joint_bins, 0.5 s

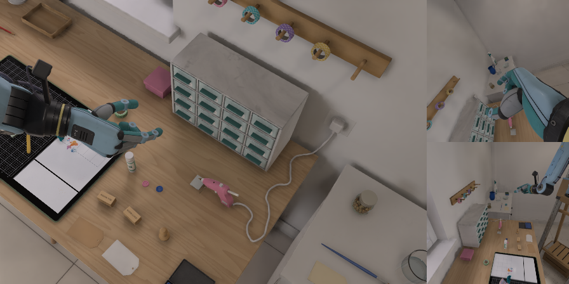R joints 0 26 -10 135 -81 69 -126, 555 -346 506, 44 -80 -41, -87 -49 1, 43, tips 15 6 124, 15 86 125, 6 44 74, -10 40 67, -21 39 60. Torso joints 844. Camera 107 -367 1173, 49 -13 -86, -17 -98 6

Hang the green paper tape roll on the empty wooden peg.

134 161 133 98 84 88 110 107 128 128 128 128 129 128 128 128 129 128 128 127 128 128 128 128
